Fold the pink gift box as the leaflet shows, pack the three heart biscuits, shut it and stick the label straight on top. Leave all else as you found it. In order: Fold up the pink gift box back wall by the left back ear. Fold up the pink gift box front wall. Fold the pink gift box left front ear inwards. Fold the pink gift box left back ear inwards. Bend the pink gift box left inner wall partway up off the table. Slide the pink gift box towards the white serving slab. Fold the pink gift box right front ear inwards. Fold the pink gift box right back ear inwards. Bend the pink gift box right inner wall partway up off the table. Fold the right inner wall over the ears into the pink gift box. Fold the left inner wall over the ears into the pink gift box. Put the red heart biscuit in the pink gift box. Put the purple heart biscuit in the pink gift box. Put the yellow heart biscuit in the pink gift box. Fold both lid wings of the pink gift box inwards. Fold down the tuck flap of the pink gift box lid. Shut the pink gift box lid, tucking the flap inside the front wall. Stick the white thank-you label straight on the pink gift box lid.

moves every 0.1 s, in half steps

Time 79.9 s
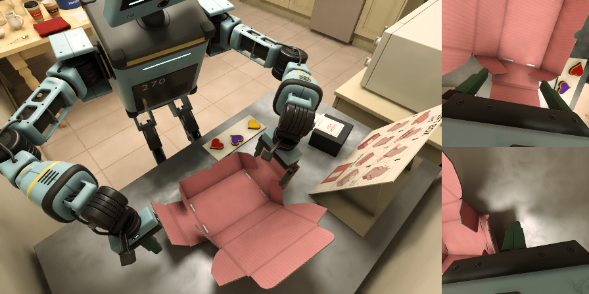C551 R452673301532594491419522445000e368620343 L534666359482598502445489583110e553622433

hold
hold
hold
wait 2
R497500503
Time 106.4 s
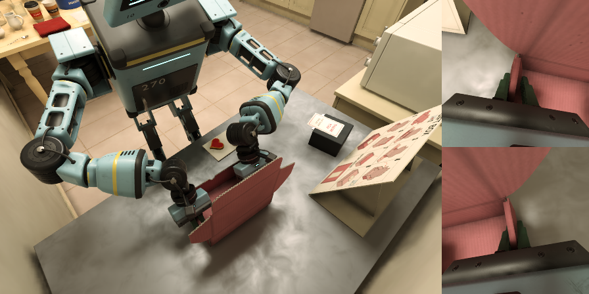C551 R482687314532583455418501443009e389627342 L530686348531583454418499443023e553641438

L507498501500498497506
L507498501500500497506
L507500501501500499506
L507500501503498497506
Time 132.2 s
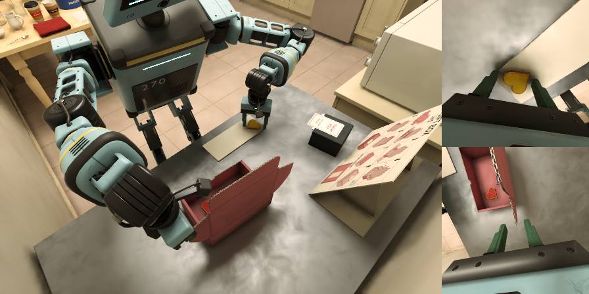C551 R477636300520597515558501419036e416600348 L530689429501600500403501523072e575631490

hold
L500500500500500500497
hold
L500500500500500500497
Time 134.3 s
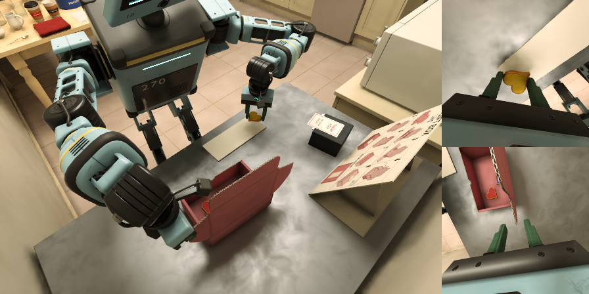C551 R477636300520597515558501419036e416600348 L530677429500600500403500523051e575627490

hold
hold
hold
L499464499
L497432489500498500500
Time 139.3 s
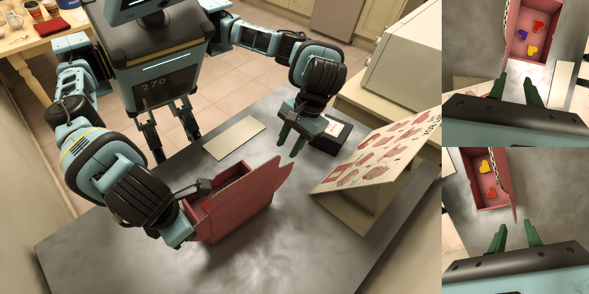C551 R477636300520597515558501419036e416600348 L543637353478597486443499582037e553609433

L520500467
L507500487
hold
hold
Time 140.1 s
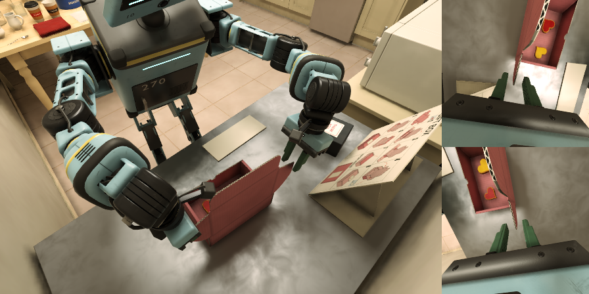C551 R478642301520597515558501419030e414603347 L544646348479597485443500582031e550612430

R509542508e484514491 L493532496
R506534506500500500494 L496508499500500500494
R504520504
R504506501500500500494 L500500500500500500494
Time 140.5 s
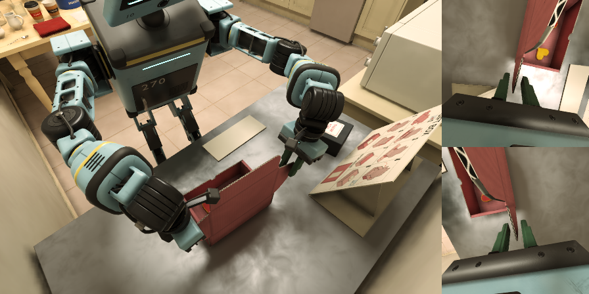C551 R480650303520597515558500418024e413606346 L543650347479597485443500582025e550614430

R500500500
R499500499501500499494 L500500500500500500494
R499500499
R500500500500500500496 L500500500500500500496
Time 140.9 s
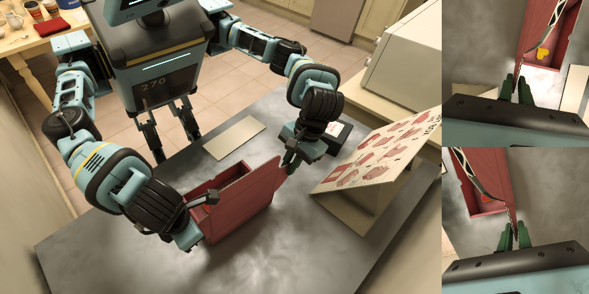C551 R480650303521597515557500418012e413606346 L543650347479597485443500582013e550614430

hold
R500500500500500500497 L500500500500500500497
hold
R499500501500502500500 L500500500500498500497
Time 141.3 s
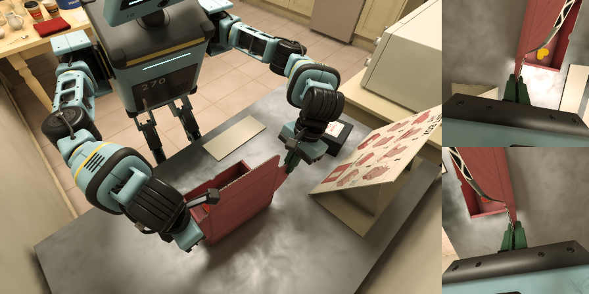C551 R480650303521597515557500418002e412606346 L543650347479597486443500582003e550614430

R496500504500516500500 L497500503500484500500
R493500510500532500497 L493500507500468500500
R492502517497552500500 L488500513500446500504
R492502523497568500500 L482500516500430500500
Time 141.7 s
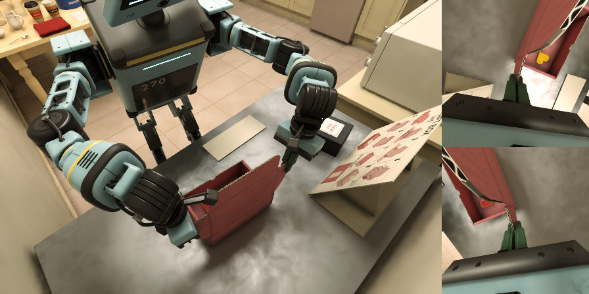C551 R479650305524597509536500407002e404607343 L541650349483597481424500565002e554616433

R495502523500568500504e453490491 L481500512500432500500
R499502521500562500500 L482500508500440500500e512496514
R502502518499558501500 L482500505501444501500
R502502518500556500500 L482500505501446501500
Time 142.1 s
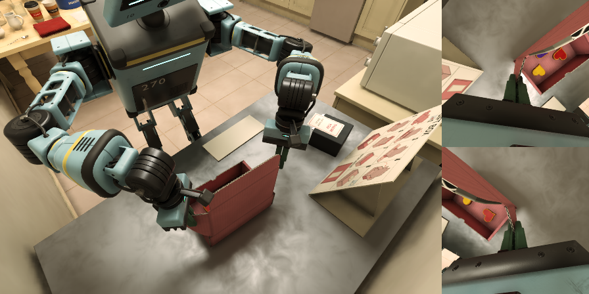C551 R478649310526597497489500401002e395605342 L537650351494596474403500523002e557616437

R503502517500554500500 L482500502501446501500
R506500517499554501500 L482500499503444500500
R507500515499556501500e511482503 L482500499503444500500
R509500514499556501500e516482504 L480500498501444501500
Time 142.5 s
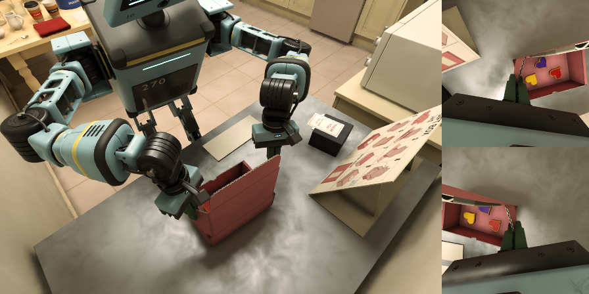C551 R480650314522597488450500414002e395602343 L533650351505596474402500482003e555616435

R513500515497566500500e521484507 L479500493501434501500
R516502518496574499500e531482508 L479502491500426500500
R509506520490564493500 L477506498491436495500
R501510520481546485500 L480510506483454489500
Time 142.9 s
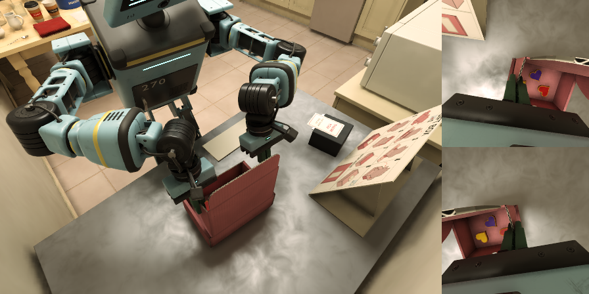C551 R483650318516596476415501447002e399599344 L528651349519595476422500438003e550615429

R491514521474526481500 L482514516474474484500
R484518520468510478500 L486518523470490480500e526514528
R479524519464500477500 L489524526468500475500e526512528
R478526520463494476500 L491528527467504474500
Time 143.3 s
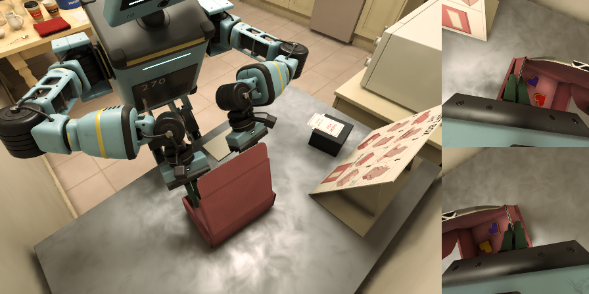C551 R481654323528584454411505455002e389600342 L524654353535584458428495431003e554618434

R479528516467492480500 L492528526470506474500
R483522512471494484500 L495524520475506477500
R489516509480496489500 L499518513483504483500
R492512506488496492500e489506500 L502512510491502489500
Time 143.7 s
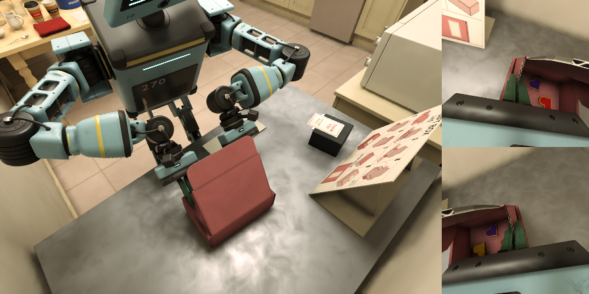C551 R477658326540568438414505449002e383606342 L522659357544567441423494436003e557623438

R496506502496498496500e492498500 L503506506
Re497502500
hold
hold
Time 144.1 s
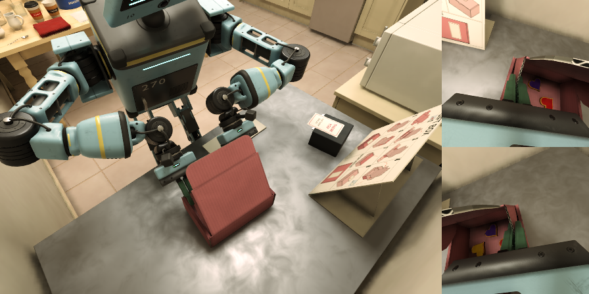C551 R477659327542566437415505448002e382605342 L521660358545566439422495437003e557623438

hold
L502498504500500500526
L493478516498508496500
L487456531498518490500
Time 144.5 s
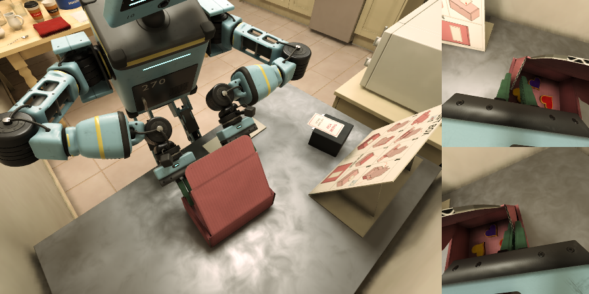C551 R477659326541566437414505448002e382605342 L520656360544564437420496441027e558622439

L495454540498532484500e535466544
L514466541497544480519e549468574
L531482535495552479500e558482602
L539496523495556476500e555494616
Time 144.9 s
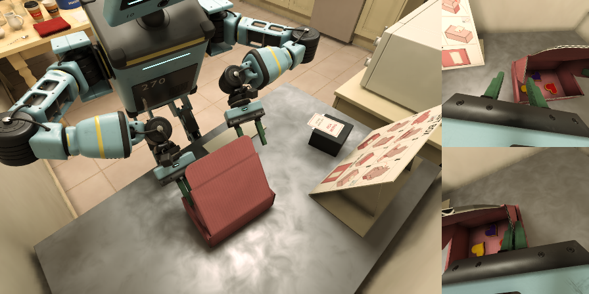C551 R477659326541566437414505448002e382605342 L524650369528556422405509471048e568616454

R500500500 L537504507494558475500e541496608
L530504495494558475500
L524506487494558475500
L518506481495558476500
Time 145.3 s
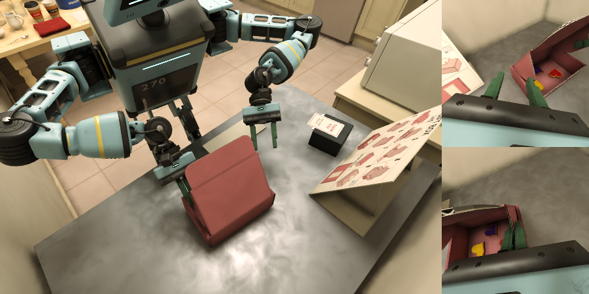C551 R477659326541566437414505448002e382605342 L530651367502550413405528514048e575615474

L515508478496558475500
L511506477494558475500e499454507
L505504480494546480500
L501502484497532486500
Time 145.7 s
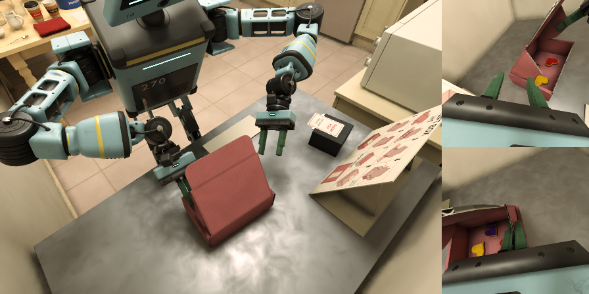C551 R477659326541566437414505448002e382605342 L533653363477548415422543546048e575607477

L497506489498526490500
L497508489498524490500
L497508486497524489500
L501502484495524487500
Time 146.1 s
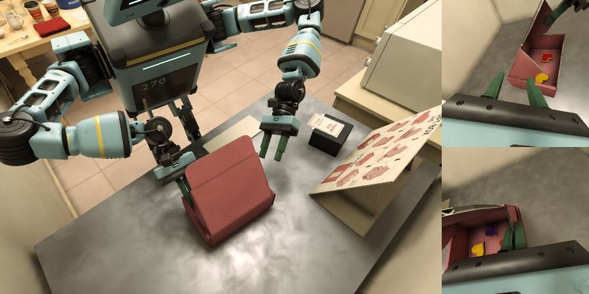C551 R477659326541566437414505449002e382605342 L532654360465548420436550558048e571592470

L504502484498524487500e456428445
L501506487498526487500e469464457
L495512487500526489500e484492468
L484512479500516494500e494512472
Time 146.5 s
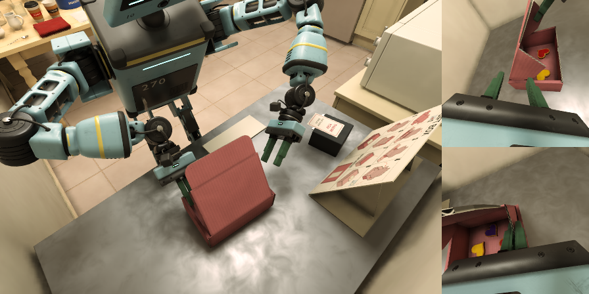C551 R477659326541566437414505448002e382605342 L532655357455551427452556568048e564583460

L471516470e496524469
L468514467
L472512468500500500497
L477510470
